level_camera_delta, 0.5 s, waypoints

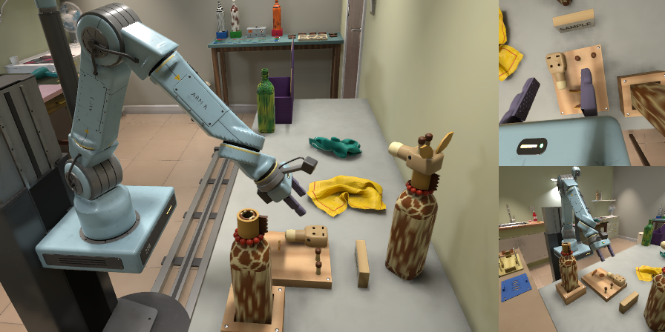R 83 473 643, 61 79 -8, -13 0 -99, 66. Camera 666, -3 49 87, 100 6 0

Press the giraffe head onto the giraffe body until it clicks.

R538591554501499506500
